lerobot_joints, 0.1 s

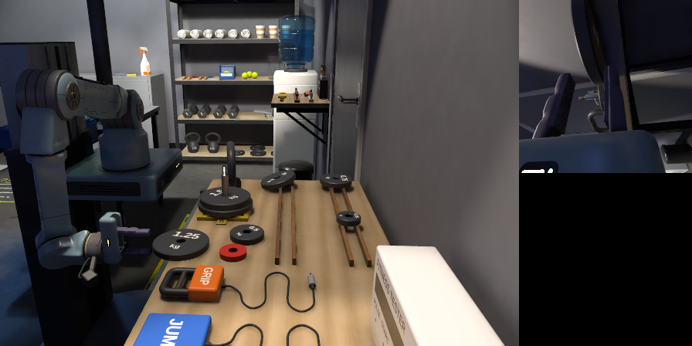R joints 87 71 -3 110 55 113 51, 259 -428 -6, 100 0 0, 0 0 -100, 33. Torso joints 512. Base. Camera 561 -1204 424, -7 95 -31, 100 7 -1
{"j1.pos": 86.7, "j2.pos": 71.2, "j3.pos": -2.9, "j4.pos": 110.2, "j5.pos": 55.1, "j6.pos": 113.4, "j7.pos": 51.3, "grip.pos": 47, "t1.pos": 511.9, "forward.pos": 0.0, "left.pos": 0.0, "turn_left.pos": 0.0}

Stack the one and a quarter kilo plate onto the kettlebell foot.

{"j1.pos": 85.6, "j2.pos": 71.1, "j3.pos": -2.9, "j4.pos": 110.2, "j5.pos": 56.3, "j6.pos": 113.2, "j7.pos": 51.4, "grip.pos": 47, "t1.pos": 511.8, "forward.pos": 0.0, "left.pos": 0.1, "turn_left.pos": 0.0}
